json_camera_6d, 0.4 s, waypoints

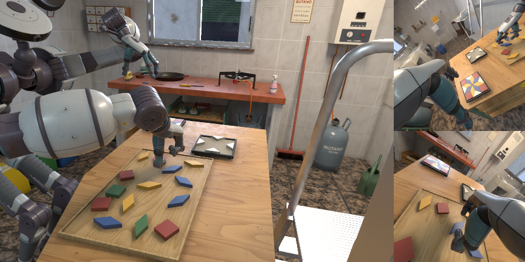R -88 96 798, -1 90 43, 48 -37 80, 28, tips 24 25 133, 25 91 135, 8 55 93. L -264 -264 1130, -4 92 38, -97 -12 19, 119, tips 22 14 152, 30 -130 154, 6 -130 154. Camera 445, 4 -92 -38
{"right": {"position": [-0.088, 0.096, 0.798], "rotation": [-0.876, -0.217, 0.431, 0.482, -0.368, 0.795], "gripper": 0.028, "thumb": [0.024, 0.025, 0.133], "index": [0.025, 0.091, 0.135], "middle": [0.008, 0.055, 0.093]}, "left": {"position": [-0.264, -0.264, 1.130], "rotation": [-0.223, 0.368, -0.903, -0.974, -0.119, 0.192], "gripper": 0.119, "thumb": [0.022, 0.014, 0.152], "index": [0.030, -0.130, 0.154], "middle": [0.006, -0.130, 0.154]}}

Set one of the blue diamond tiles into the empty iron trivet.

{"right": {"position": [-0.082, 0.105, 0.803], "rotation": [-0.999, -0.042, -0.014, 0.006, -0.431, 0.903], "gripper": 0.028, "thumb": [0.024, 0.025, 0.133], "index": [0.025, 0.091, 0.135], "middle": [0.008, 0.055, 0.093]}, "left": {"position": [-0.264, -0.264, 1.131], "rotation": [-0.223, 0.368, -0.903, -0.974, -0.120, 0.192], "gripper": 0.119, "thumb": [0.022, 0.014, 0.152], "index": [0.030, -0.130, 0.154], "middle": [0.006, -0.130, 0.154]}}
